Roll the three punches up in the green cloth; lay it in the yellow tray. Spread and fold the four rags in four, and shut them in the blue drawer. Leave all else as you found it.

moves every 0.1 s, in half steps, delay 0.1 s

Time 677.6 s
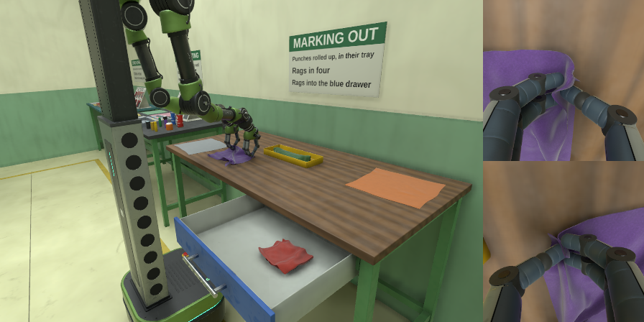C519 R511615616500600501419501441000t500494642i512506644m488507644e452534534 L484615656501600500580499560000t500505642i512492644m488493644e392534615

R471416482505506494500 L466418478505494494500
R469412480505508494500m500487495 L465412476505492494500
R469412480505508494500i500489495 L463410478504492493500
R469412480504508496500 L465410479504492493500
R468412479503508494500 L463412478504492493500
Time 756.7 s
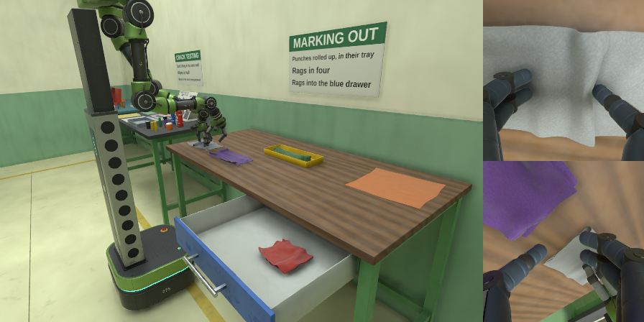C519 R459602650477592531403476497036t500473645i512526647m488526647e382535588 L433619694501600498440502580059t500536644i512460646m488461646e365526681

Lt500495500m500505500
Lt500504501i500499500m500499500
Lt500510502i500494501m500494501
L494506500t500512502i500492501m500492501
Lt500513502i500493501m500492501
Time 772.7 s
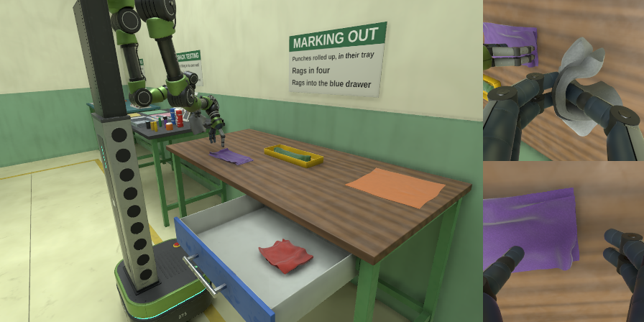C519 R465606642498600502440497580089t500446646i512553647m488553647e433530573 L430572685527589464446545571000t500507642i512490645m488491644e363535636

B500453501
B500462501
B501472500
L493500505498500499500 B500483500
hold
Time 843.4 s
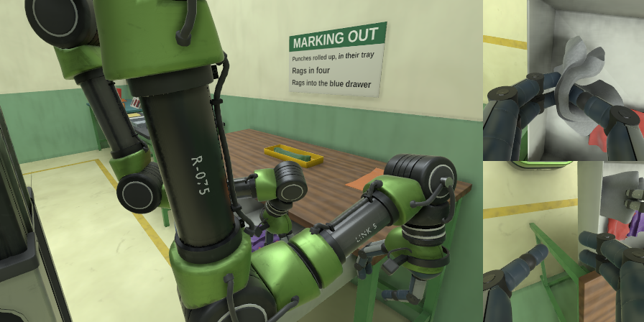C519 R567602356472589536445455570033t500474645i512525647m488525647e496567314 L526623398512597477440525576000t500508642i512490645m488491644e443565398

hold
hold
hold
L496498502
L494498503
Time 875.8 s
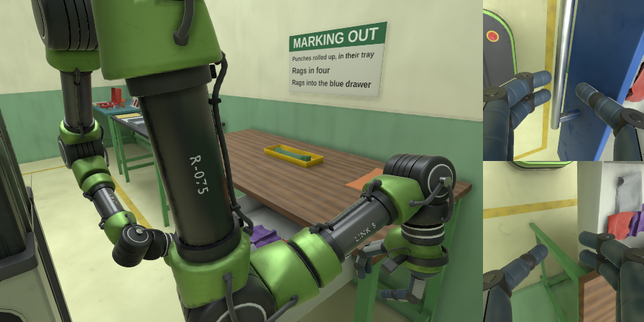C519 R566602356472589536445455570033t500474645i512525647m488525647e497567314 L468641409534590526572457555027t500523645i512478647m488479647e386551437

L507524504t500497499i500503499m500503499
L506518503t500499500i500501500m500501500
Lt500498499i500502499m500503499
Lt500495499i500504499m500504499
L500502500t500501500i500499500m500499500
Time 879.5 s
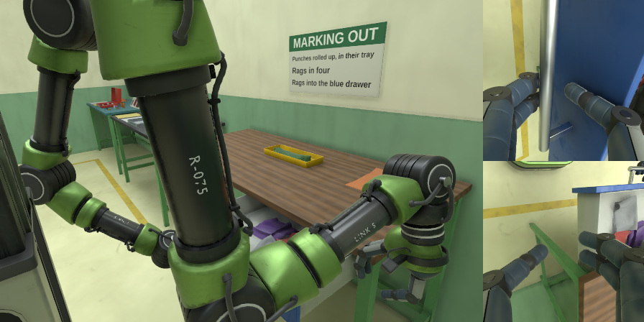C519 R566602356472589536445455570033t500474645i512525647m488525647e497567314 L491645426546582535565442549011t500510642i512482647m488482647e384559401

Li500508497
Lt500498500i500506498m500507498
Lt500493498i500503499m500504499
L493500496t500494498i500501500m500502500
L494500497t500494498i500500501m500501500
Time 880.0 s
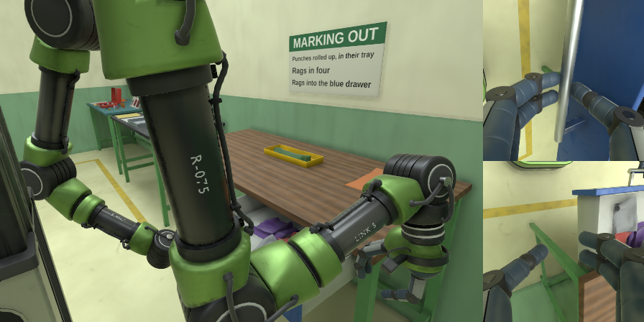C519 R567602356472589536445455570033t500474645i512525647m488525647e497567314 L487645423543584533567446551010t500515645i512488645m488488646e381557405

L497500500t500495498i500499501m500500499
L500500503t500496499i500501500m500499501
L503500506t500497499i500500499m500498501
L506500505t500498500m500498501
L509500508t500499499i500498500m500501499
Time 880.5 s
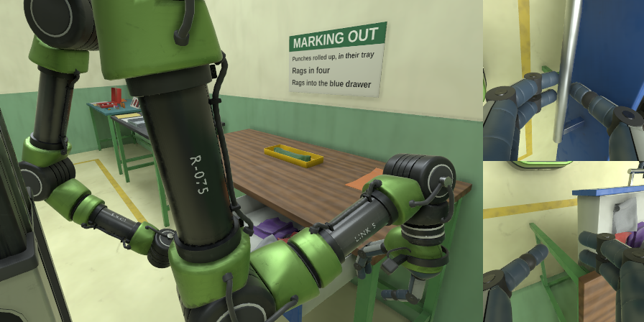C519 R566602356472589536445455570033t500474645i512525647m488525647e497567314 L487645423543584533567446551011t500514645i512486646m488486647e381558403

L509500508t500501500m500501499
L510500509
L512498508t500502501i500501500m500501500
L512498508t500501501i500502500
L509498505
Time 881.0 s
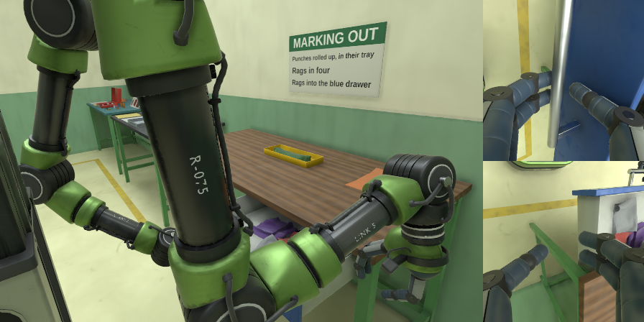C519 R566602356472589536445455570033t500474645i512525647m488525647e497567314 L489645425543584533567446551015t500516645i512483647m488484647e382559401

Li500503500
Li500504499m500503499
Lm500504499
L499500499i500505499m500504498
hold
L499498499m500505498
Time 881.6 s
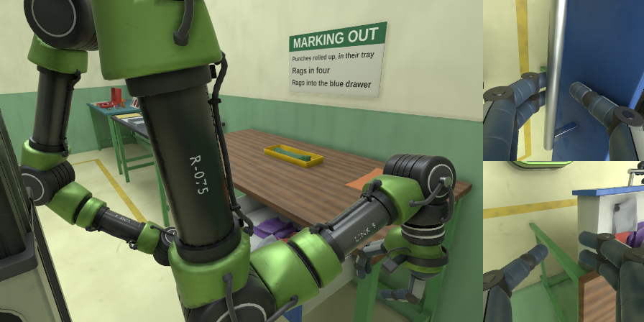C519 R566602356472589536445455570033t500474645i512525647m488525647e497567314 L490645425543584533567446551014t500516646i512485647m488484647e383559400

hold
Li500504498
Lt500498499m500503499
Lt500495498i500506498m500504499
L497496497t500491497i500509497m500507498
Lt500487494i500513495m500512495
L497494497i500513495
L497492497t500489494i500516493m500514494
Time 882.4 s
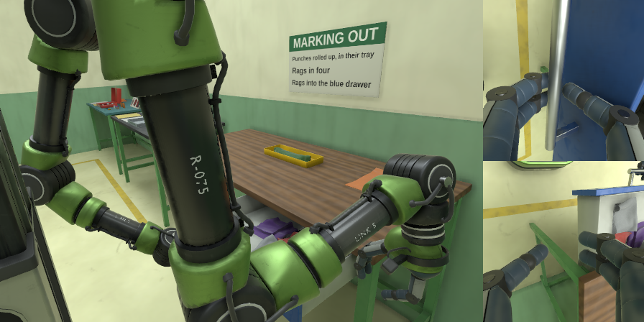C519 R566602356472589536445455570033t500474645i512525647m488525647e497567314 L489646425543584533567446551000t500504640i512488646m488487646e383559401

Lt500494497i500514494
L497490494t500492496i500516493m500515494
hold
hold
hold
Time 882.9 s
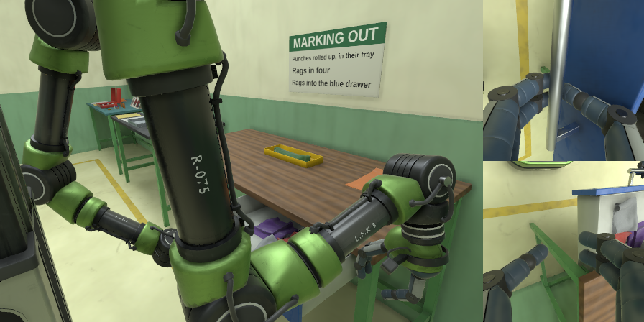C519 R566602356472589536445455570033t500474645i512525647m488525647e497567314 L489646425543584533567446551000t500503640i512489646m488488646e383559401

L500488497
L503486500501500499500
L509484505503500497500
L518482510504500496500
L532482521505500494500
L545482530505500491500
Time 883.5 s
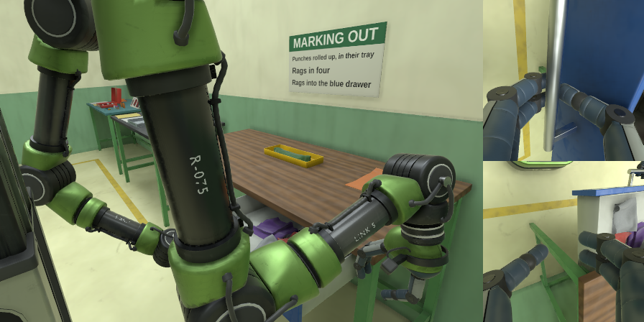C519 R566602356472589536445455570033t500474645i512525647m488525647e496567314 L491645426545583534566444550000t500500639i512486647m488486647e384559400

L557484538505500491500i500518492
L564484542507500490500
L567484545508500491500
L569484546507500490500
L568484548507498490500
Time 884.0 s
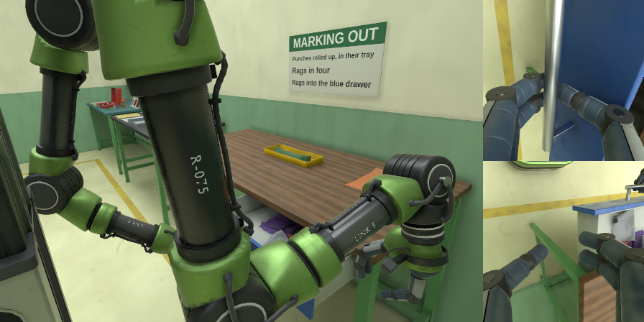C519 R566602356472589536445455570033t500474645i512525647m488525647e497567314 L502645434550578538563438547000t500498638i512486647m488486647e393563395

L568484548507498490500
L568484548508498491500
L569486549507500493500
L571486550507500493500
L569486549505500491500
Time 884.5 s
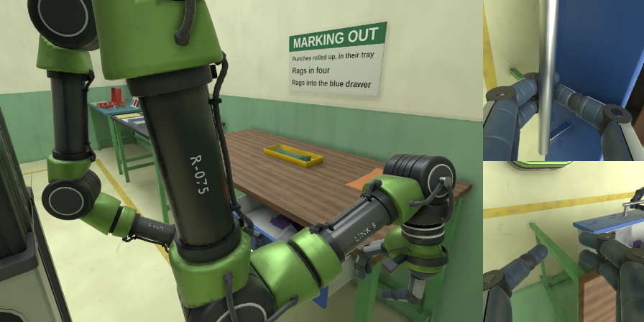C519 R566602356472589536445455570033t500474645i512525647m488525647e496567314 L514645443554573541559432544000t500496636i512487646m488487646e405566394

L568486548504500493500t500501500
L563486546504500493500
L551486536m500514494
hold
L518486513
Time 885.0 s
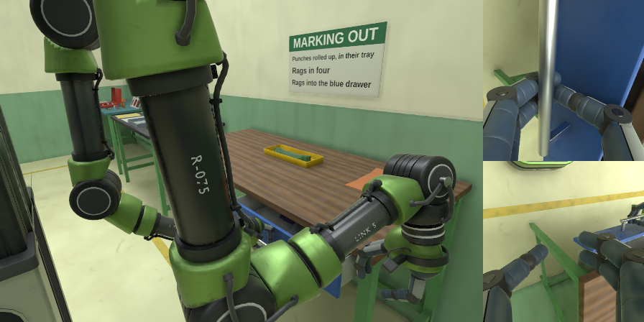C519 R567602356472589536445455570033t500474645i512525647m488525647e496567314 L525645451557570543556429542000t500497636i512489645m488489645e416567397

hold
Li500515494
hold
L499498499
hold
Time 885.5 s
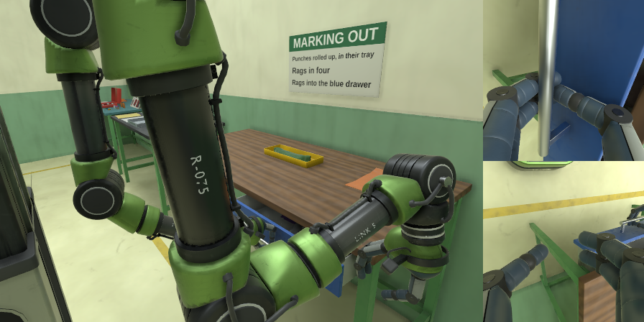C519 R566602356472589536445455570033t500474645i512525647m488525647e496567314 L525645451557570543556428542000t500497636i512489645m488489645e417567397

hold
Lt500497500i500515494m500513495
hold
Lt500500501i500510496m500509497
Lt500506504i500505498m500504499
Lt500512506i500501500m500499501
L504492504t500513506i500499501m500498501
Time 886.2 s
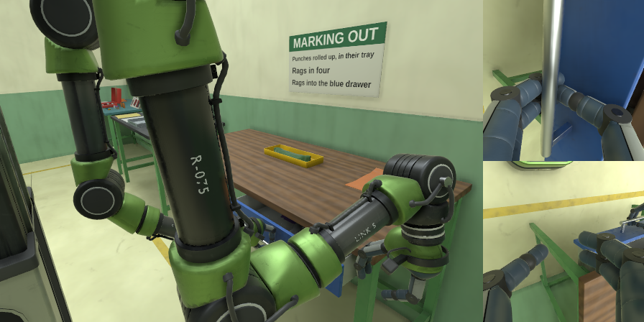C519 R566602356472589536445455570033t500474645i512525647m488525647e496567314 L525645451557570543556428542000t500499639i512492645m488491645e417567397

L507494507t500508504i500501500
L512496508t500495498i500510497m500508497
L513498509t500485492i500517492m500515493
L515496511t500484491i500519492m500517493
L516494512t500489494m500516494
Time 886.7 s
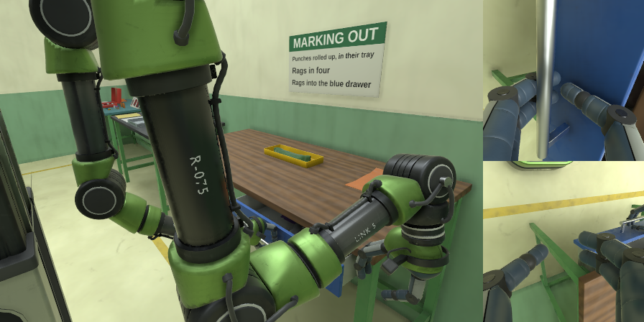C519 R566602356472589536445455570033t500474645i512525647m488525647e496567314 L526646451557570543556429542000t500500639i512491645m488491645e419568397

L516492512t500495497m500513495
L516490512i500515494m500513495
L516490512t500495498
L516490512
L496498496t500496498i500514494m500512495
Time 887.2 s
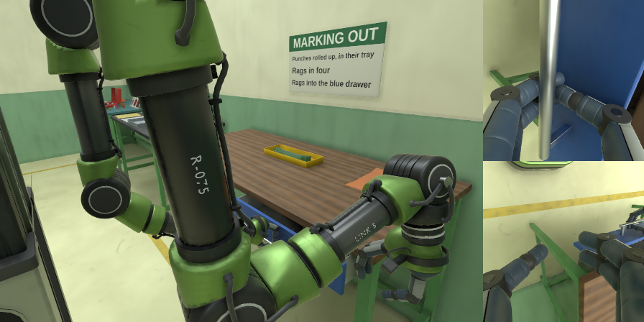C519 R566602356472589536445455570033t500474645i512525647m488525647e496567314 L528646453557570543556428542000t500497638i512492645m488492645e421568398

Lt500502502i500510497m500508498
Lt500508504i500505499m500503500
L493498496t500511506i500500501m500498501
hold
hold
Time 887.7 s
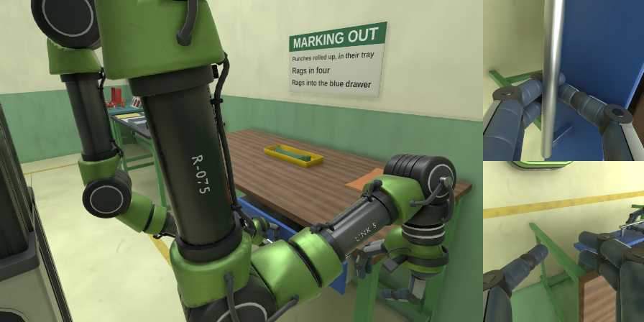C519 R567602356472589536445455570033t500474645i512525647m488525647e496567314 L528646453558569543555428542000t500505643i512492646m488491646e421568398

L497498500t500496498i500506497m500505498
L500500503t500487493i500513494m500512495
L506498505t500483490i500516492m500515493
L509496508t500488492m500512494
L512496508t500493496i500511495m500509496
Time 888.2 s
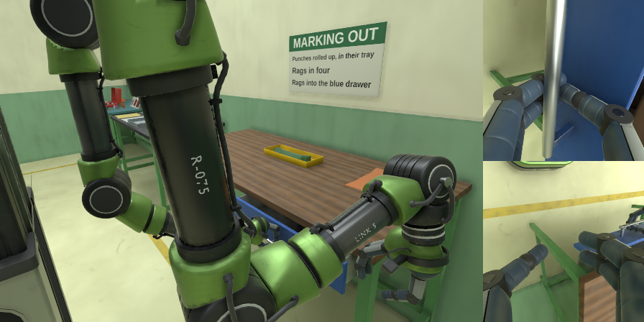C519 R566602356472589536445455570033t500474645i512525647m488525647e496567314 L528646453557570543556429542000t500500640i512495645m488495644e422568398

L513494509t500500501i500506498m500504499
L515494511t500506504i500501501m500499501
L516492512t500507504i500500501m500498502
L516492512m500499501
L516494512t500502501i500504498m500502499
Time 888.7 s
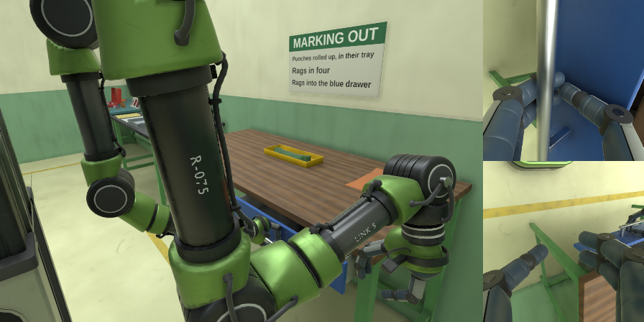C519 R566602356472589536445455570033t500474645i512525647m488525647e496567314 L530646455557570543556429542000t500503643i512491647m488491646e424568399

L518494513t500495497i500511495m500510496
L518494513t500488493i500517492m500516493
L518494513t500487492i500517492m500516493
L519490512t500490494i500516493
L519490512
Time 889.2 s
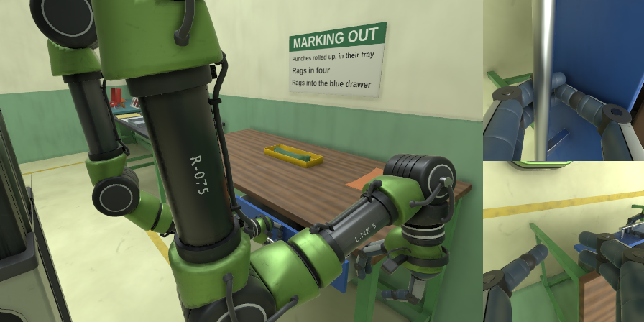C519 R566602356472589536445455570033t500474645i512525647m488525647e496567314 L532647456557570543556429542000t500498640i512494645m488494645e427568400

L519490512
L518490513
L519490515
L519490515
L520490513
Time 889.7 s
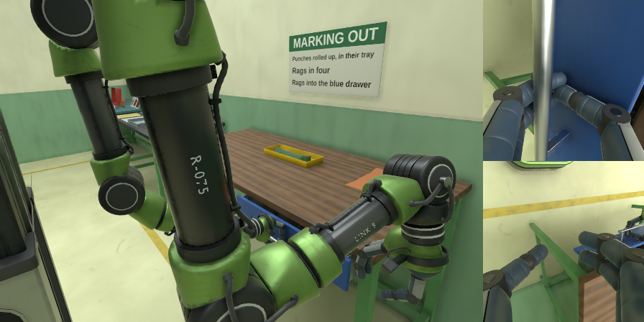C519 R566602356472589536445455570033t500474645i512525647m488525647e496567314 L534647458557570543556428542000t500498639i512494645m488494645e430567402

L519490512
L518490513
L518490513
L518490513
L518490513
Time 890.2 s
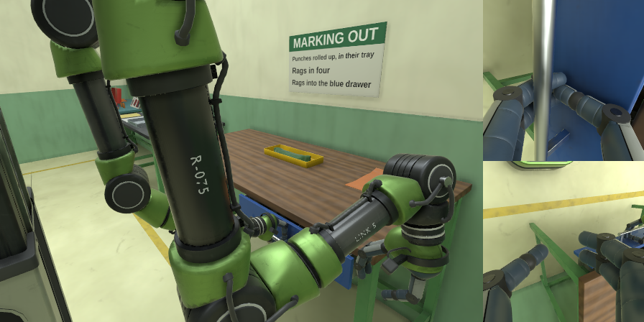C519 R566602356472589536445455570033t500474645i512525647m488525647e496567314 L537647460557570543556428542000t500498639i512494645m488494645e432567403

L519490515
L519490515
L519488515
L518490513
L518490513
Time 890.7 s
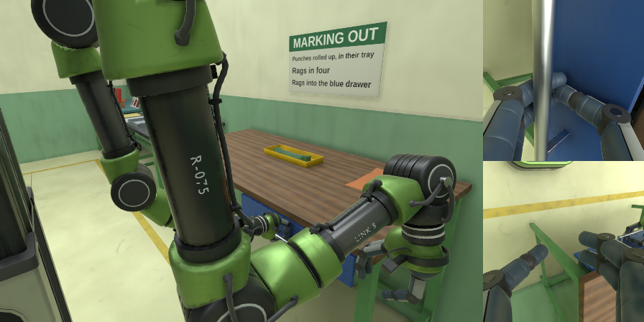C519 R566602356472589536445455570033t500474645i512525647m488525647e496567314 L539647461557570543556428542000t500498639i512494645m488494645e435567404

L516490512
hold
hold
hold
hold
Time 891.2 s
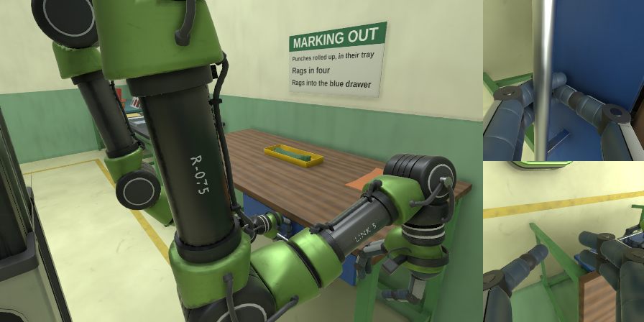C519 R566602356472589536445455570033t500474645i512525647m488525647e496567314 L541647463557570543556428542000t500498639i512494645m488494645e437566405

L504488504
L501488501
L499486499t500497499i500510496m500509496
L496486496t500507504i500501500m500501500
L494484495t500513506i500495502m500495502
L490484493t500514505i500493501m500494501
L488486492t500515504i500494500m500494500
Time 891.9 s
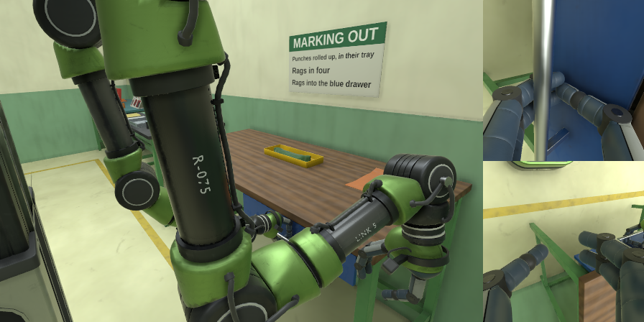C519 R567602356472589536445455570033t500474645i512525647m488525647e496567314 L540646462558569543555428542000t500503642i512490647m488490647e435567404

L490488493t500514504m500496500
L491494495t500515503i500496500m500496500
L493494496t500516503i500495500m500496500
L493496496t500516502m500496500
L491494495t500517502i500496500m500496500
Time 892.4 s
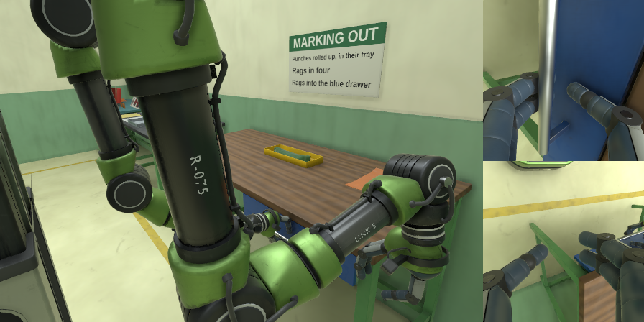C519 R566602356472589536445455570033t500474645i512525647m488525647e496567314 L538644461557570543556428542016t500515645i512482647m488482647e432567402

L491494495t500517502i500499500m500498500
L490492493t500517502i500498500m500498500
L490488493t500515501
L487482491t500513501i500498500
L482476487i500500499m500500499
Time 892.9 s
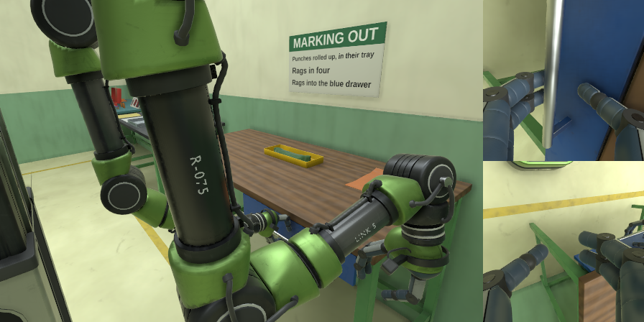C519 R566602356472589536445455570033t500474645i512525647m488525647e496567314 L536643459557570543556429542033t500527645i512477647m488477647e428567401

L476466481t500500499i500505498m500505498
L472460477t500489498i500510497m500510497
L468458476t500480495i500516495m500517495
L469466478
L472472480t500490497i500506498m500506498
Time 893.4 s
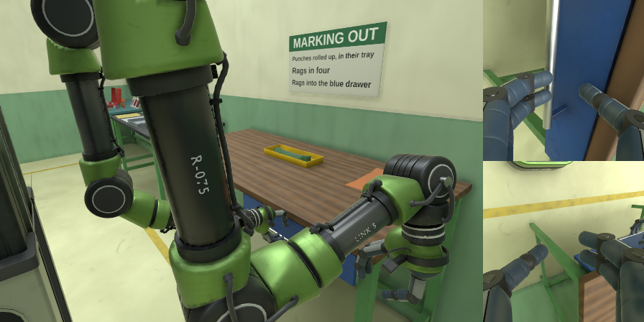C519 R566602356472589536445455570033t500474645i512525647m488525647e496567314 L532636456557570543556428542017t500519643i512485644m488485644e419567397

L481480488t500507504i500491503m500490503
Lm500489503
hold
hold
Lt500501500
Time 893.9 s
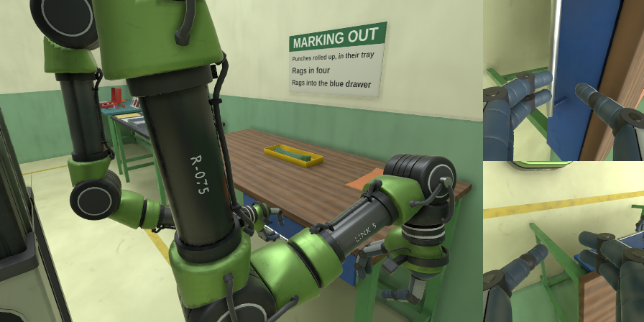C519 R566602356472589536445455570033t500474645i512525647m488525647e496567314 L529634454557570543556429542028t500523646i512478646m488478646e415567396

hold
L497498497t500501500i500499500m500499500
R500498506500496497500 L497494497499500501500
R501496514500490494500t500499500i500501500m500501500 L496488496497500503500t500502500i500498500m500498500
R503494527502480489500 L494476492493500507500
R505492537501472484500 L491466489492500512500t500502500i500498500m500498500
R505488545502466480500t500499500i500501500m500501500 L491458486489500515500
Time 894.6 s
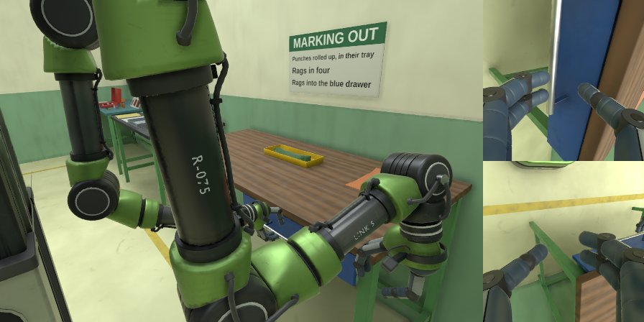C519 R567601358473590534439456566035t500473646i512525647m488525647e497567315 L528632453555572542557431544032t500525646i512476647m488476646e413567395

R507488549500462479500t500499500i500501500m500502500 L492452485488500516500t500502500i500498500m500498500
R507488552502460477500t500499500i500501500 L491452483488500516500
R508488553500458479500t500498500i500502500 L492450482487502518500t500502500i500498500m500498500
R507488555500458479500t500499500 L492452482487502518500i500498500
R507488555500456479500t500498500m500501500 L492452482487502518500t500502500i500498500m500498500
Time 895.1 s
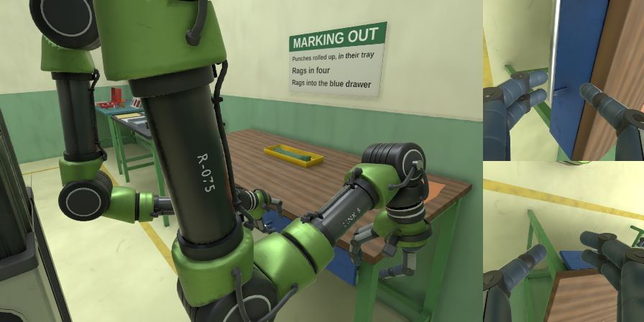C519 R569599368478593528418466547038t500472646i512527647m488527647e498567316 L527623450547581536564441549037t500528646i512474647m488474646e410567394

R507490555499456480500t500499500i500501500 L493454483487502518500
R507490555499456480500t500498500i500501500m500502500 L498454487485502519500t500502500i500498500m500498500
R506492556499458480500t500499500i500501500 L507454493485502519500
R503492556499458480500t500498500i500502500m500502500 L513454498485502519500t500502500i500498500m500498500
R503494556498458479500t500499500 L518456500487502518500
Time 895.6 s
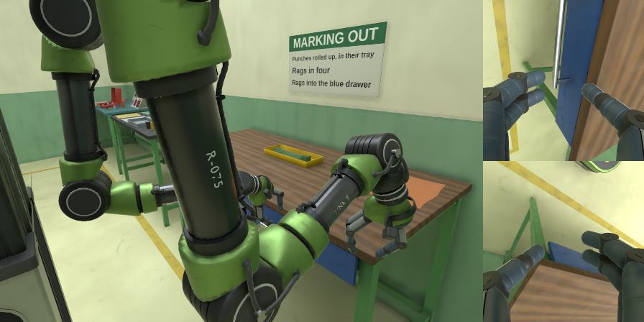C519 R570598379483596521404479520041t500470646i512528647m488529647e499567319 L526614448537589527571454554042t500530646i512471647m488471646e413567395

R503494556498458479500t500498500i500502500m500502500 L519456503487500518500i500498500m500498500
R503496556498456479500t500499500m500501500 L520454502487500518500t500501500
R503494556496456480500t500498500i500502500m500502500 L519456503487500518500t500502500i500498500m500498500
R504496555496456480500t500499500 L520456505487500518500
R504496555495456482500t500499500 L522456506487500518500
